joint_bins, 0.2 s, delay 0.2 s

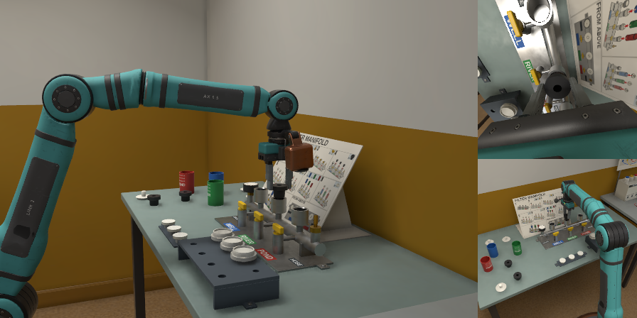R joints 4 15 82 0 83 79, 807 -58 148, 0 0 -100, 99 12 0, 46. Camera 380 -1315 439, 24 96 -16, 97 -24 0

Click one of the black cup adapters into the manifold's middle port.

128 128 130 128 126 128 84
